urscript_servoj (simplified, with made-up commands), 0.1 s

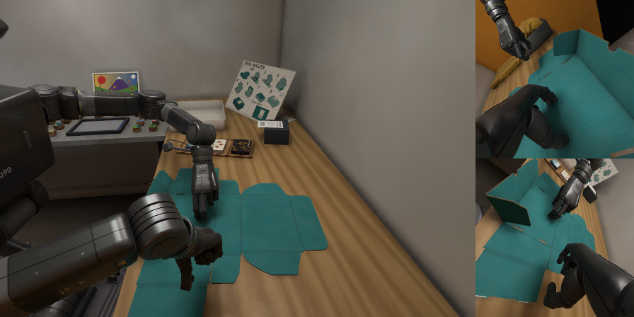R joints 93 43 -80 76 102 -69 -50, 598 -215 69, 9 -15 -98, 22 97 -13, 26, tips 16 19 107, 16 77 108, 6 44 74, -10 40 66, -22 39 59. L joints 89 29 -86 78 105 -56 -41, 562 43 17, 1 -1 -100, -15 99 -1, 70, tips 15 -3 124, 24 -88 125, 6 -88 125, -10 -41 65, -21 -40 58. Torso joints 189. Base. Camera 695 -546 539, -3 86 -51, 100 3 -1
right: servoj([1.6159, 0.7510, -1.3989, 1.3219, 1.7731, -1.2114, -0.8807])
right: rq_move(186)
right: set_thumb([0.016, 0.019, 0.107])
right: set_index([0.016, 0.077, 0.108])
right: set_middle([0.006, 0.044, 0.074])
right: set_ring([-0.010, 0.040, 0.066])
right: set_little([-0.022, 0.039, 0.059])
left: servoj([1.5487, 0.5077, -1.5062, 1.3617, 1.8256, -0.9799, -0.7080])
left: rq_move(69)
left: set_thumb([0.015, -0.003, 0.124])
left: set_index([0.024, -0.088, 0.125])
left: set_middle([0.006, -0.088, 0.125])
left: set_ring([-0.010, -0.041, 0.065])
left: set_little([-0.021, -0.040, 0.058])
set_torso([0.189])
set_base([0.000, 0.000, 0.0000])

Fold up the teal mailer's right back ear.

right: servoj([1.5060, 0.6669, -1.3165, 1.1435, 1.8503, -1.1058, -1.0965])
right: rq_move(207)
right: set_thumb([0.017, 0.023, 0.106])
right: set_index([0.017, 0.074, 0.107])
right: set_ring([-0.010, 0.041, 0.065])
right: set_little([-0.021, 0.040, 0.059])
left: servoj([1.5281, 0.5106, -1.5106, 1.3573, 1.8255, -0.9703, -0.7233])
left: rq_move(73)
left: set_thumb([0.015, -0.005, 0.124])
left: set_middle([0.006, -0.089, 0.126])
